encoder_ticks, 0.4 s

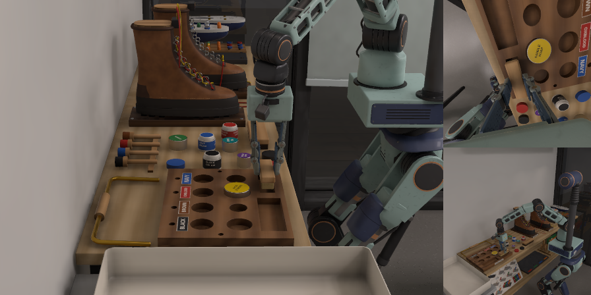R joints -63 48 -16 74 9 64 137, 388 457 77, 0 -10 -99, 100 -1 0, 31. Torso joints 331. Base. Camera 524 1905 687, -2 -93 -37, -100 2 1
1329,2594,1863,2891,2155,2780,3612,31,331,0,0,2048

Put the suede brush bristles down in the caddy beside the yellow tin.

1328,2602,1864,2895,2157,2768,3613,23,331,0,0,2048
